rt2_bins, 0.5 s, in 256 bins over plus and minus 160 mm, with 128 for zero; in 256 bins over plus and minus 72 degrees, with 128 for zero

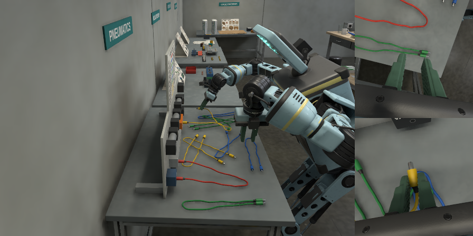R 555 -384 78, 51 2 -86, 4 -100 0, 14. L 407 416 280, 2 -25 -97, -100 -5 -1, 26. Base. Camera 595 1331 761, 6 -91 -40, -100 -6 -2

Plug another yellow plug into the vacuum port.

0 167 123 110 129 128 125 255 128 128 128 128 128 128 195 128 128 128
